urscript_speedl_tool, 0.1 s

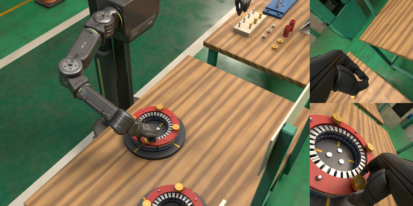R -38 1094 842, 0 100 0, 91 0 41, 27, tips 13 11 104, 13 66 105, 5 36 62, -8 34 55, -18 32 50. L 412 933 1505, 0 100 0, -58 0 82, 0, tips 12 -33 103, 16 -42 105, 5 -37 57, -8 -34 51, -18 -34 46. Base. Camera 1172, -1 72 69, 100 1 0

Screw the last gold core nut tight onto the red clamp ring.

speedl(in_tool([0.000, 0.000, 0.000, 0.00, 0.00, 0.00]), a=5) # right
rq_move(175) # right
set_thumb([0.000, 0.025, 0.000]) # right
set_index([0.001, -0.023, -0.004]) # right
set_middle([0.000, 0.000, 0.000]) # right
set_ring([0.000, 0.000, 0.000]) # right
set_little([0.000, 0.000, 0.000]) # right
speedl(in_tool([0.000, 0.000, 0.000, 0.00, 0.00, 0.00]), a=5) # left
rq_move(255) # left
set_thumb([0.000, 0.000, 0.000]) # left
set_index([0.000, 0.000, 0.000]) # left
set_middle([0.000, 0.000, 0.000]) # left
set_ring([0.000, 0.000, 0.000]) # left
set_little([0.000, 0.000, 0.000]) # left
set_base([0.000, 0.000, 0.00])
